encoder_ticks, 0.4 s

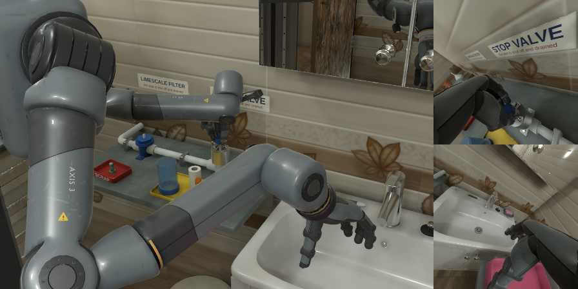R joints -32 35 15 131 38 -63 4, 389 -425 216, 0 1 -100, 100 0 0, 96, tips 17 -13 122, 29 106 123, 6 107 125, -18 107 121. L joints 27 10 -36 73 -10 -106 116, 568 184 127, 1 1 -100, -14 -99 -1, 20, tips 17 -28 124, 25 -65 125, 6 -63 125, -13 -41 66. Torso joints 910. Base. Camera -158 -917 819, 48 74 -48, 82 -57 -5
1688,2444,2217,3533,2484,1329,2098,96,17,-13,122,29,106,123,6,107,125,-18,107,121,2350,2156,1637,2875,1934,845,3366,20,17,-28,124,25,-65,125,6,-63,125,-13,-41,66,910,0,0,2048

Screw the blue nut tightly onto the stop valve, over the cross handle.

1687,2443,2216,3535,2481,1328,2099,96,17,-13,122,29,106,124,6,107,125,-18,107,121,2291,2260,1577,3010,1948,968,3178,1,20,-56,113,24,-52,120,6,-49,118,-13,-41,64,910,0,0,2048
